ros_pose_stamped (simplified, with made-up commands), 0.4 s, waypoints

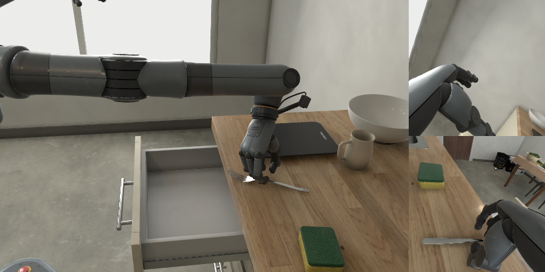R 429 -716 931, 7 -31 -95, -99 5 -9, 13, tips 17 26 108, 26 67 109, 6 44 75, -13 40 67. L 583 67 1212, 18 -92 -36, -98 -13 -17, 96, tips 17 13 122, 29 -106 124, 6 -107 125, -18 -107 121. Camera -255 -1038 1487, 69 51 -52, 61 -79 2
right_pose: {position: {x: 0.4294, y: -0.7158, z: 0.9309}, orientation: {x: 0.674, y: -0.721, z: 0.136, w: 0.082}}
right_gripper: {position: 0.0129}
right_thumb: {thumb_x: 0.0174, thumb_y: 0.0259, thumb_z: 0.1080}
right_index: {index_x: 0.0258, index_y: 0.0670, index_z: 0.1089}
right_middle: {middle_x: 0.0056, middle_y: 0.0436, middle_z: 0.0752}
right_ring: {ring_x: -0.0131, ring_y: 0.0397, ring_z: 0.0665}
left_pose: {position: {x: 0.5831, y: 0.0674, z: 1.2118}, orientation: {x: 0.587, y: -0.578, z: 0.468, w: 0.319}}
left_gripper: {position: 0.0960}
left_thumb: {thumb_x: 0.0168, thumb_y: 0.0126, thumb_z: 0.1220}
left_index: {index_x: 0.0291, index_y: -0.1059, index_z: 0.1235}
left_middle: {middle_x: 0.0056, middle_y: -0.1069, middle_z: 0.1246}
left_ring: {ring_x: -0.0180, ring_y: -0.1070, ring_z: 0.1210}

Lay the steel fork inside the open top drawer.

right_pose: {position: {x: 0.4320, y: -0.7222, z: 0.9017}, orientation: {x: 0.676, y: -0.719, z: 0.142, w: 0.081}}
right_gripper: {position: 0.0125}
right_thumb: {thumb_x: 0.0173, thumb_y: 0.0258, thumb_z: 0.1080}
right_index: {index_x: 0.0258, index_y: 0.0678, index_z: 0.1091}
right_middle: {middle_x: 0.0056, middle_y: 0.0443, middle_z: 0.0747}
right_ring: {ring_x: -0.0131, ring_y: 0.0396, ring_z: 0.0665}
left_pose: {position: {x: 0.5827, y: 0.0680, z: 1.2120}, orientation: {x: 0.586, y: -0.578, z: 0.469, w: 0.319}}
